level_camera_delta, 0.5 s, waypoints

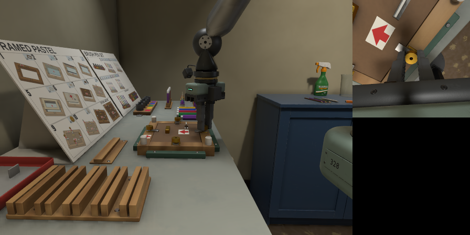R 81 174 628, 0 100 0, 79 0 61, 18. Base. Camera 219, 0 23 97, 100 0 0

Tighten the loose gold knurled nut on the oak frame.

R500500500500630500482 B500500500
